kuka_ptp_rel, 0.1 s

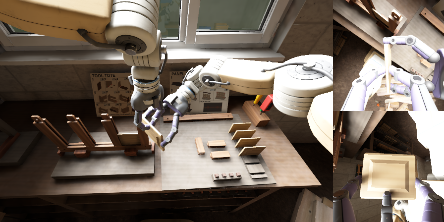R joints 92 2 -116 52 -26 74 -40, 373 45 385, -58 67 -46, -77 -64 2, 107, tips 0 -62 146, 0 62 147. L joints 126 -6 -114 88 -64 36 -46, 374 48 417, 1 2 -100, 64 -76 -1, 1, tips 0 7 145, 0 -11 146. Torso joints 711. Base. Head 0 46. Camera 98 0 762, 69 0 -72, 0 -100 0

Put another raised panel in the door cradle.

R: GRIP(105.4)
R: SET_thumb({thumb_x 0.0, thumb_y -11.2, thumb_z -2.0})
R: SET_index({index_x 0.0, index_y 17.3, index_z -2.0})
L: GRIP(0.0)
